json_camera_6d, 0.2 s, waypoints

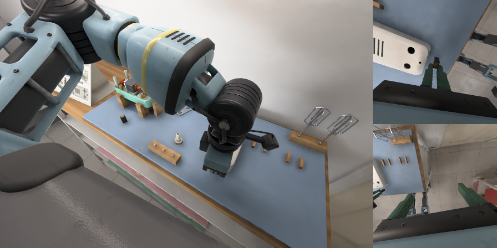R 445 51 127, -1 67 74, 91 32 -28, 110. L 76 112 382, 0 67 75, -39 69 -62, 11. Base. Head 25 48. Camera 426, 0 -67 -74
{"right": {"position": [0.445, 0.051, 0.127], "rotation": [0.422, -0.670, 0.610, 0.906, 0.317, -0.280], "gripper": 0.110}, "left": {"position": [0.076, 0.112, 0.382], "rotation": [0.923, 0.287, -0.257, -0.385, 0.688, -0.615], "gripper": 0.011}, "base": [0.000, 0.000, 0.000], "head": [0.437, 0.838]}

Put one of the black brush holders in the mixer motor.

{"right": {"position": [0.444, 0.051, 0.126], "rotation": [0.424, -0.673, 0.606, 0.906, 0.315, -0.284], "gripper": 0.110}, "left": {"position": [0.056, 0.071, 0.368], "rotation": [0.958, 0.214, -0.191, -0.287, 0.714, -0.639], "gripper": 0.009}, "base": [0.000, 0.000, 0.000], "head": [0.434, 0.838]}
